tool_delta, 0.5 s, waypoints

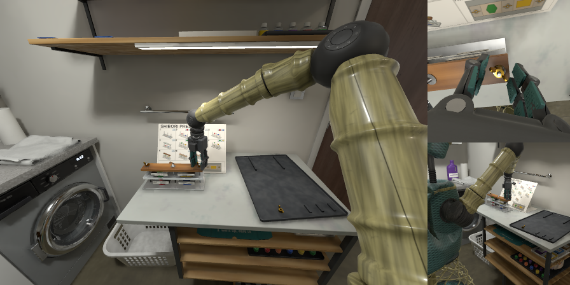R -74 402 607, 1 100 0, 90 -1 -44, 46. Base. Camera 538, 0 43 91, 100 0 0

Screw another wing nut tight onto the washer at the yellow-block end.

R500500500500500368500 B500500500
